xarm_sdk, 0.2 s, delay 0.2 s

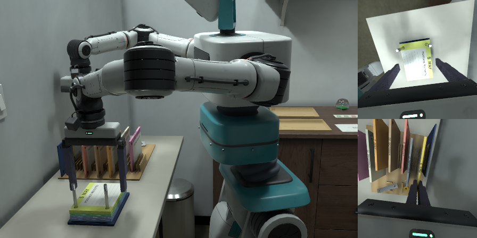R 510 -243 123, 4 -2 -100, 97 -25 5, 5. L 448 127 68, 0 0 -100, 96 -27 0, 122. Base. Camera 360 1019 505, -14 -95 -29, -99 15 -3
right.set_servo_cartesian([509.9, -242.9, 123.2, 177.4, 0.3, 75.4])
right.set_gripper_position(32)
left.set_servo_cartesian([447.9, 126.5, 68.4, 180.0, -0.1, 74.6])
left.set_gripper_position(811)
base.move(0.0, 0.0, 0.0)

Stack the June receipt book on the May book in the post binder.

right.set_servo_cartesian([500.5, -229.2, 217.3, 179.6, -0.9, 73.2])
right.set_gripper_position(0)
left.set_servo_cartesian([445.0, 122.2, 148.7, 174.3, 1.7, 69.5])
base.move(-0.1, 0.0, 0.0)
